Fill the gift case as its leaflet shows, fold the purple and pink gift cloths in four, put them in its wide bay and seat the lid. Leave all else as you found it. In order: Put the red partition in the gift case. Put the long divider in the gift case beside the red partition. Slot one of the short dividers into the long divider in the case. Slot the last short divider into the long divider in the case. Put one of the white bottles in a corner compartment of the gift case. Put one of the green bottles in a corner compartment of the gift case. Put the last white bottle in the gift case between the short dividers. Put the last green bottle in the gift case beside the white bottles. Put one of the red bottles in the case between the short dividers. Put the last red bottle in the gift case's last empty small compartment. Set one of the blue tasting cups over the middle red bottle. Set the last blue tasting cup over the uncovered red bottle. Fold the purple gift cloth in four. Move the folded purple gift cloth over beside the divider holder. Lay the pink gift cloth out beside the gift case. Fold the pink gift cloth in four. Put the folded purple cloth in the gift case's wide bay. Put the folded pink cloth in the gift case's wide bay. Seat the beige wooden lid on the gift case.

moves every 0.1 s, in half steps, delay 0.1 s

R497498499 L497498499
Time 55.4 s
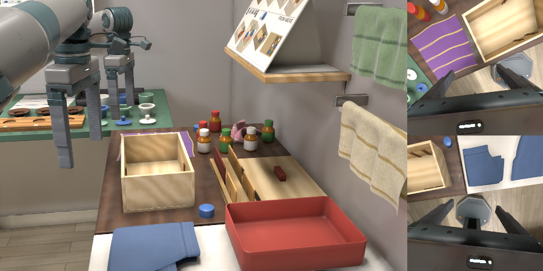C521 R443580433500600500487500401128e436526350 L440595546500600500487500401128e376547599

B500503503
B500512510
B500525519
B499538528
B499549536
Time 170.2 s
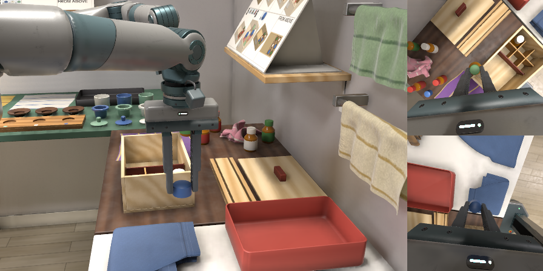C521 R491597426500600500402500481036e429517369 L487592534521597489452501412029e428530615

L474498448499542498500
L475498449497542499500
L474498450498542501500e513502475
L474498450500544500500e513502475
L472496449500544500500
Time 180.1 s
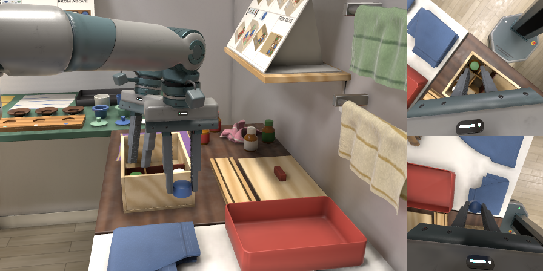C521 R491597426500600500402500481036e429517369 L461608480486597480417500556033e442547574

hold
hold
hold
L499498506499496498500
L501498509499492498500
L507496519496482498500
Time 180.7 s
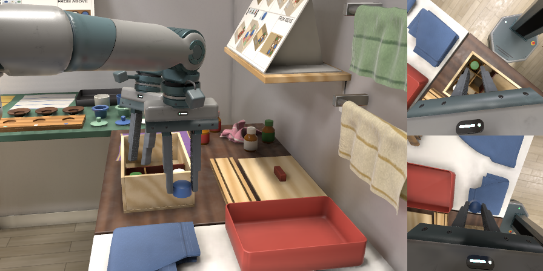C521 R491597426500600500402500481036e429517369 L461607480486597480417500556033e442547574

L514496526496474498503
L518496536493466497500
L520496539493462497500
L522496543493458497500e488500560
L523494544493458497500e487498558
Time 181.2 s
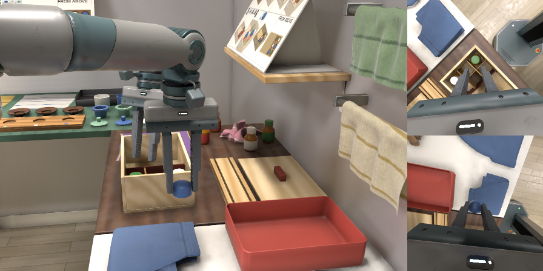C521 R491597427500600500402500481036e429517369 L464606485492597475408503540036e441548582

L523494544492458495500e485496559
L524494546492458495500
L524496546492456495500
L524496546493456497503
L524496546493456497500
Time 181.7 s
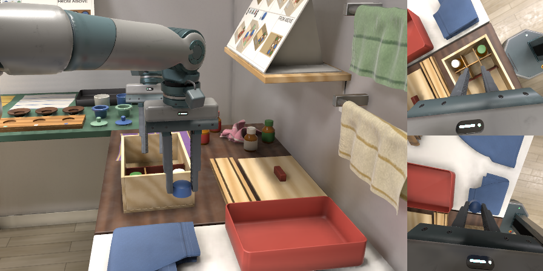C521 R491597427500600500402500481036e429517369 L469606493503595470401507512036e438547594

L524494546493456497500
L524494546492458495500
L525494548492458495500
L524494549492458495500
L525494548493456497500
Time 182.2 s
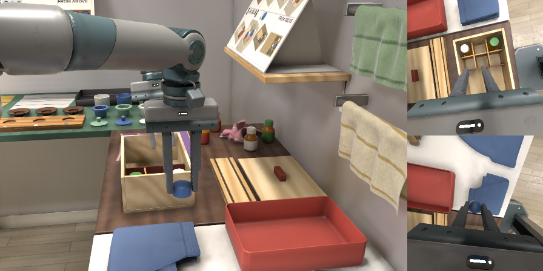C521 R491597426500600500402500481036e429517369 L475605502514594468402509481039e435548604

L524494549493456497500
L525496548493456497503e484500534
L525496551494456494500e484498531
L525494551494458494500e484498531
L525494551494456494500
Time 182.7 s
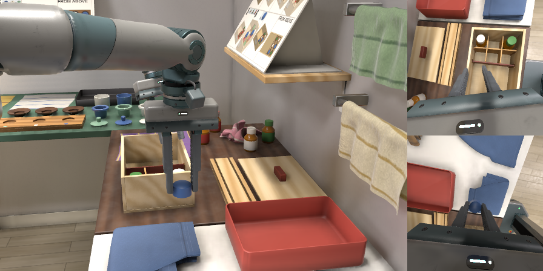C521 R491597426500600500402500481036e429517369 L480605512526592469412509453042e431548611

L524494549493458497500
L524494549493456497500
L525494551493456497503
L523496552492456495500
L523496552492456495500
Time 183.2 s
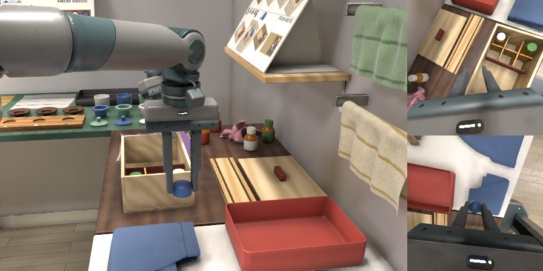C521 R491597426500600500402500481036e429518369 L486604521537590475430509429045e428548617

L523496552492458495500
L523494552492458495500
L523494552495456496500
L523494552495456496500
L522494550495456496500
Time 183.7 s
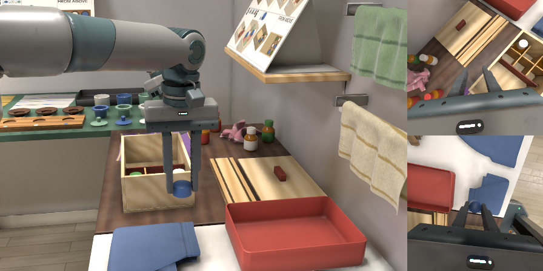C521 R491597427500600500402500481036e429518369 L491603531546587483455506411045e426550621

L521494553492456495503e494502509
L521496553492456495500
L522496554492458495500
L525500555495460496500
L532502555495462496500
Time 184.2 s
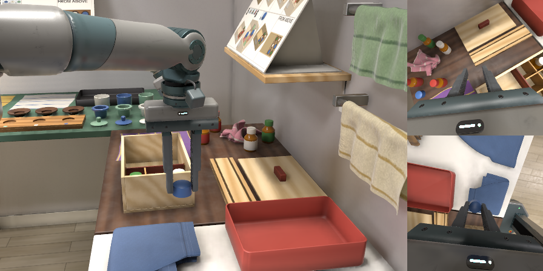C521 R491597427500600500402500481036e429517369 L496603541551586493483502401045e425550622

L544508555497466495500
L555512557497470495500
L568520559498476494500
L577524562498480494500e503514493
L583528564501482494500
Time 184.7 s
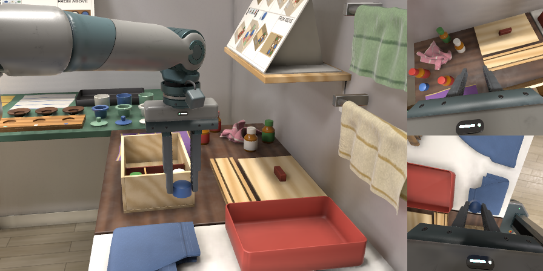C521 R491597426500600500402500481036e429517369 L505604552554584503506500400048e425553622

L584528563501484494500
L582526559501486494500
L578522553501488494500
L574516543501490494500
L569510535
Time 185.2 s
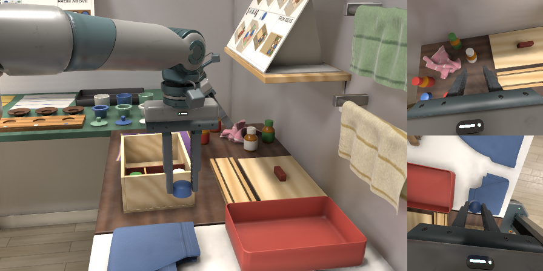C521 R491597426500600500402500481036e429517369 L522610564555583510517500401048e426556619

L560506524e517500470
L550502516
L537500510
L525498506
L512498504
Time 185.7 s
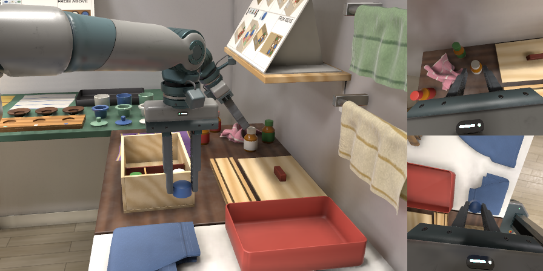C521 R491597426500600500402500481036e429517369 L534612569556582512520500402048e429556614

L505496504
hold
hold
L498498501
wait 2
L499502503
L501504502500500500497
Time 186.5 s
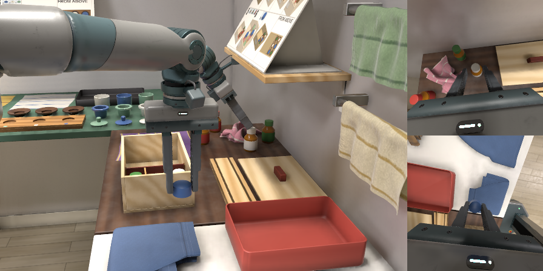C521 R491597426500600500402500481036e429517369 L536612569556582512520500402048e430556613

L508512502
L513518501500500500496
L515524502
L515524502
L511518503
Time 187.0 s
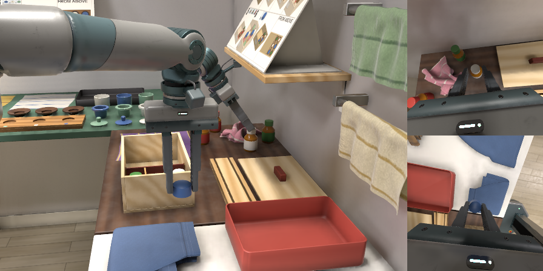C521 R491597426500600500402500481036e429517369 L538615569556582512520500402042e431557611

L507510503
hold
hold
L498498501
L498498501498500501493
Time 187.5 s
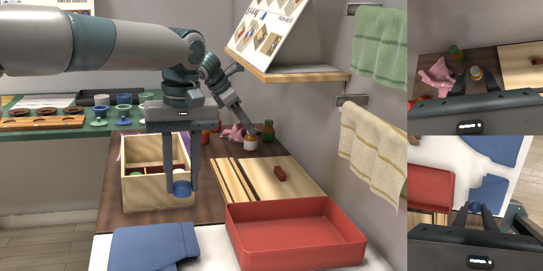C521 R491597427500600500402500481036e429517369 L540618569556582512520500402042e431559609

hold
L498498501500500500495
hold
L498498501499500498493
hold
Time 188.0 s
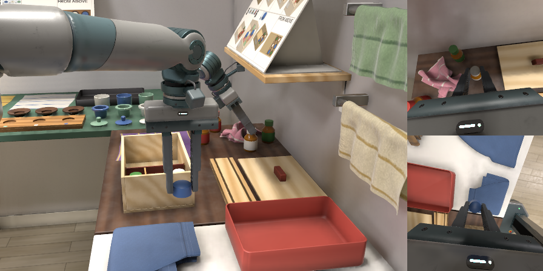C521 R491597427500600500402500481036e429517369 L540618569556582512520500402030e431559609

hold
hold
L497498502500500500493
L497498502500500500504
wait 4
L498496501
L496492500
L493484500
L489476497
